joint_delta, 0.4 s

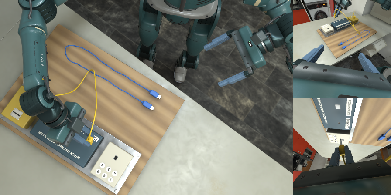R joints 97 38 -82 63 -71 73 119, 640 -192 1206, 31 51 -80, -95 15 -26, 17. L joints 48 44 -6 141 -92 89 6, 357 126 1275, 47 -72 -51, -87 -46 -17, 110. Torso joints 493. Base. Camera 628 -25 2016, -18 -3 -98, -21 98 1

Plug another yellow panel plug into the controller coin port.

R498476470428501507724483 B500500500
